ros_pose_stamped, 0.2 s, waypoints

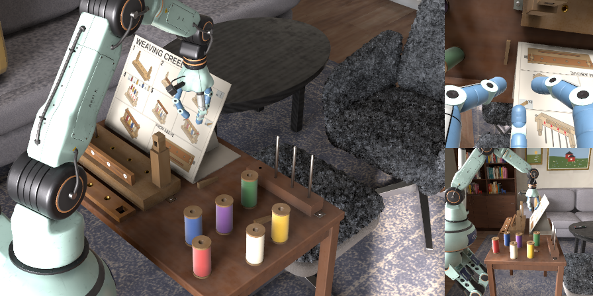R 490 148 223, 0 1 -100, 38 93 1, 33, tips 0 -24 147, 21 12 147, -21 12 147. Base. Camera -518 -1058 1229, 55 60 -58, 74 -68 0
pose: {position: {x: 0.4896, y: 0.1483, z: 0.2235}, orientation: {x: -0.193, y: -0.981, z: -0.004, w: 0.003}}
gripper: {position: 0.0327}
thumb: {thumb_x: 0.0000, thumb_y: -0.0242, thumb_z: 0.1468}
index: {index_x: 0.0211, index_y: 0.0122, index_z: 0.1466}
middle: {middle_x: -0.0212, middle_y: 0.0123, middle_z: 0.1469}
base: {forward: 0.0000, left: 0.0000, turn_left: 0.000}

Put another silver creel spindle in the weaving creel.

pose: {position: {x: 0.5154, y: 0.1012, z: 0.2215}, orientation: {x: -0.207, y: -0.978, z: -0.002, w: -0.001}}
thumb: {thumb_x: 0.0000, thumb_y: -0.0247, thumb_z: 0.1470}
index: {index_x: 0.0210, index_y: 0.0122, index_z: 0.1466}
middle: {middle_x: -0.0211, middle_y: 0.0123, middle_z: 0.1470}
base: {forward: 0.0000, left: -0.0001, turn_left: 0.000}
